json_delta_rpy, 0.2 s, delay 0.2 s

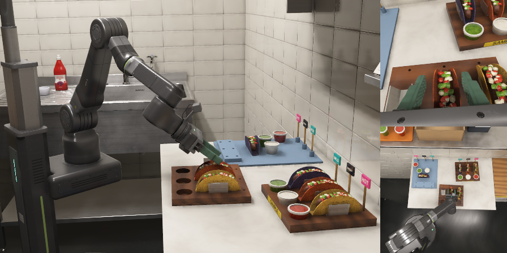R 181 -686 97, 61 -48 -63, -62 -79 0, 55. Base. Camera -702 -1663 561, 60 75 -27, 78 -63 -2

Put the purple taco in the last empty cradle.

{"arm": {"position": {"x": 24.7, "y": 11.4, "z": 3.2}, "rotation": {"roll": 2.8, "pitch": 3.0, "yaw": -6.4}}}
